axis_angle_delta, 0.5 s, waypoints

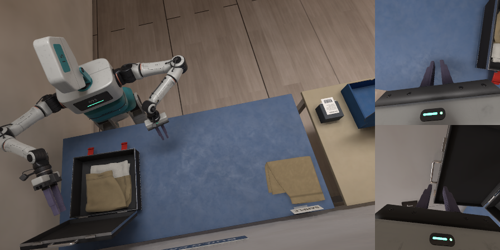R 696 -220 530, 94 3 -34, -34 5 -94, 36. L 431 295 206, 37 2 -93, 4 -100 0, 18. Base. Camera 969 407 1556, -38 3 -92, 36 93 -12

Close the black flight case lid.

right position: 4.5 -2.2 1.5; rotation: -0.06 -0.08 -0.99 4.3; gripper: 3.1
left position: 0.0 0.0 0.0; rotation: -0.62 0.18 -0.76 0.2
base: 0.0 0.0 0.0
